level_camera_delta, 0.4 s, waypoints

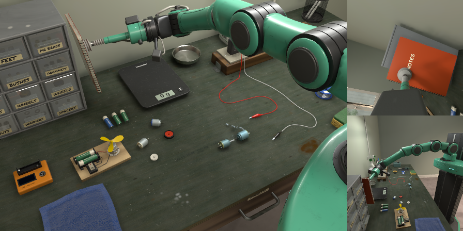R -249 529 795, -97 12 -23, 1 91 42, 0. Camera 747, -1 71 71, 100 1 0

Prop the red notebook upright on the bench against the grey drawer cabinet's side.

R499528501502501499500
